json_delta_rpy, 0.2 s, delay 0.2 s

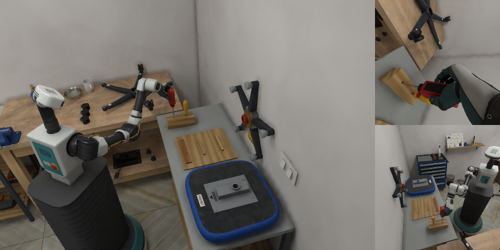R 680 -272 245, 35 -47 -81, 74 67 -7, 36, tips 16 21 124, 20 72 126, 3 71 125, -13 70 122, -28 71 110. Base. Camera -669 -1163 1337, 67 38 -64, 45 -89 -7

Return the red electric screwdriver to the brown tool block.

{"arm": {"position": {"x": 0.6, "y": 0.2, "z": -7.8}, "grip": 0.22}}
